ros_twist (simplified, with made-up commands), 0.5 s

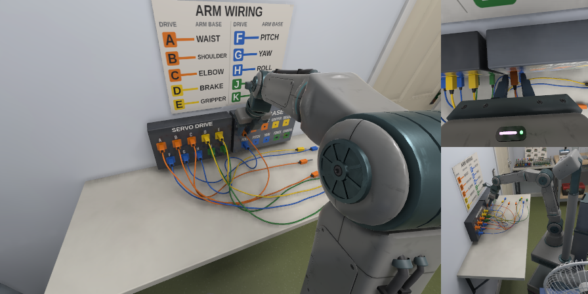R 582 132 131, 42 21 -88, 44 -90 0, 26. Base. Head 6 36. Camera 12 160 464, 81 9 -58, 11 -99 0

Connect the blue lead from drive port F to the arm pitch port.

twist: {linear: {x: -0.040, y: -0.043, z: 0.057}, angular: {x: 0.00, y: 0.01, z: -0.17}}
gripper: {position: 0.026}
cmd_vel: {linear: {x: 0.000, y: 0.000}, angular: {z: -0.002}}
head: {pan: 0.00, tilt: 0.00}
